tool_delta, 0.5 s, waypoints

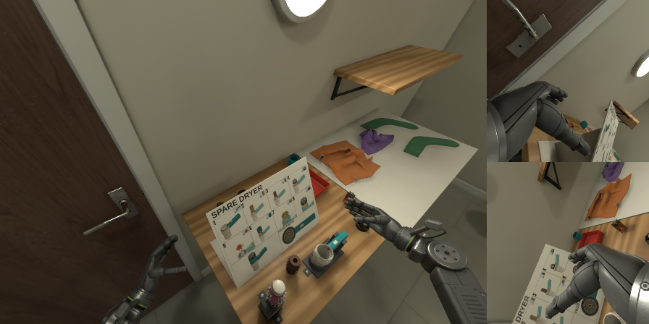R 322 500 319, -94 -4 33, 29 40 87, 81, tips 13 -10 103, 18 89 104, 3 90 105, -11 90 102, -24 88 86. L -192 583 229, 88 -9 46, 47 5 -88, 81, tips 13 10 103, 18 -89 104, 3 -89 105, -11 -90 102, -24 -88 86. Base. Camera 760, 0 69 72, 100 0 0

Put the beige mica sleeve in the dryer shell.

R500500501500500500500 L500499499500500500500 B529425552
